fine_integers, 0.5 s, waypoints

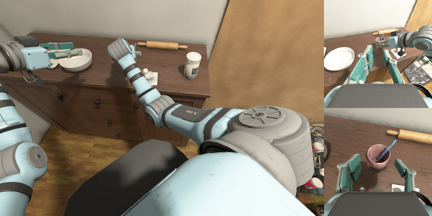R 649 -280 84, 69 -39 -61, -50 -87 -1, 88. L 600 -66 216, 36 -84 -40, -91 -41 5, 28. Camera 77 -44 496, 45 -35 -82, -61 -79 0
64919,-28029,8445,25429,-6815,12572,8815,60030,-6609,21591,18703,-11704,11781,2798

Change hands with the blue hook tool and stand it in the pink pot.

61137,-25979,14110,25325,-6876,12448,8815,60024,-6583,21603,18712,-11694,11805,2800
